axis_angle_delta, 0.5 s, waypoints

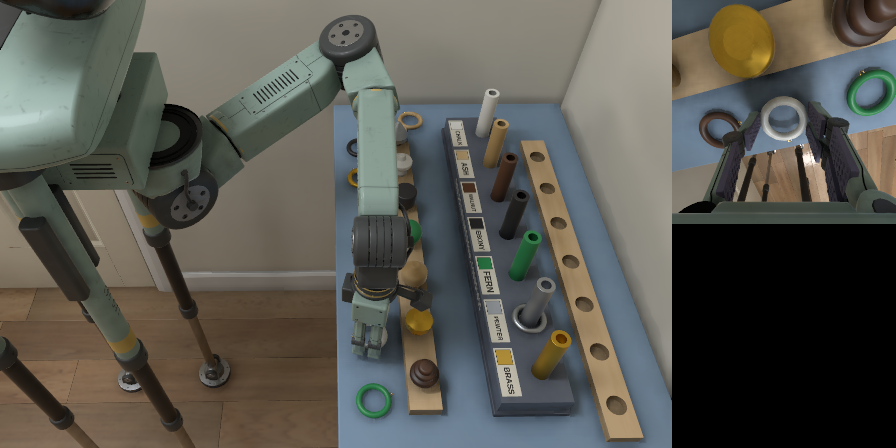R 540 -165 32, 0 0 -100, -26 -97 0, 54. Base. Camera 475 -631 901, 1 62 -78, 100 -1 0

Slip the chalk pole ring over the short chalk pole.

position: 3.1 5.5 7.4; rotation: -0.10 -0.11 0.99 1.8; gripper: 4.5
base: 0.0 0.0 0.0
